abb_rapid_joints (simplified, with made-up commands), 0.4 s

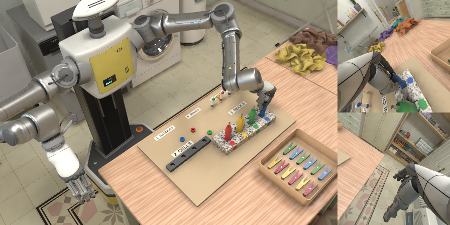R joints 47 96 -19 101 -95 82 -148, 553 -455 249, 0 0 -100, 98 -17 0, 104, tips 9 -10 133, 25 112 135, 7 113 135, -11 113 131. L joints 97 53 -98 89 80 -99 136, 729 326 111, 1 2 -100, -11 -99 -2, 11, tips 15 -32 134, 17 -69 135, 7 -48 67, -11 -47 60. Torso joints 620. Base. Camera 1128 -572 1076, -51 45 -73, 71 71 -6
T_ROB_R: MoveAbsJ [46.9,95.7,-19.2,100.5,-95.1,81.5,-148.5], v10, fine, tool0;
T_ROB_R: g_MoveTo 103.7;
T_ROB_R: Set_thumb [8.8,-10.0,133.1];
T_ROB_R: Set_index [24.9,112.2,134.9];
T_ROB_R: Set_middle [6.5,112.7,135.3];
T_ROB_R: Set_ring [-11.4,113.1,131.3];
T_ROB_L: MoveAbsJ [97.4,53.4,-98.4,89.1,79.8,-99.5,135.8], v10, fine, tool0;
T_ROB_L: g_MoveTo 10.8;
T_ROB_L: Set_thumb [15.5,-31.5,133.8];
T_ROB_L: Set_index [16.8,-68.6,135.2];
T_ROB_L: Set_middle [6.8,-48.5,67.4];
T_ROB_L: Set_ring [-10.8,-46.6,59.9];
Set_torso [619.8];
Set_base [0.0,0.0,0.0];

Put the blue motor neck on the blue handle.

T_ROB_R: MoveAbsJ [47.1,95.5,-19.3,100.4,-95.2,81.7,-148.5], v10, fine, tool0;
T_ROB_L: MoveAbsJ [95.2,67.4,-99.1,105.2,62.6,-72.4,101.0], v200, fine, tool0;
T_ROB_L: g_MoveTo 0.0;
T_ROB_L: Set_thumb [16.4,-44.4,129.8];
T_ROB_L: Set_index [18.6,-55.9,131.6];
T_ROB_L: Set_ring [-10.8,-45.9,60.1];
